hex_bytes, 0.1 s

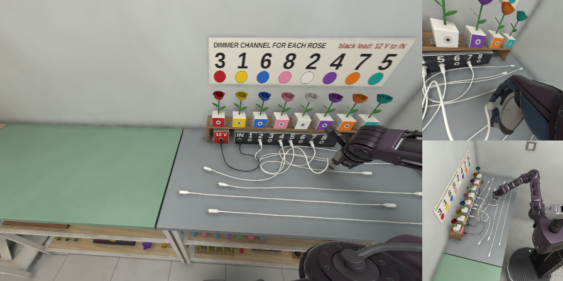R 400 437 351, -22 97 14, 86 12 49, 0, tips 4 30 90, 16 44 93, 6 38 52, -8 36 46, -18 36 42. Base. Camera 543, -1 68 73, 100 1 0

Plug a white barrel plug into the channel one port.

8097F37FE800800800FFF800800800800800800800800800800800800800800800803806800
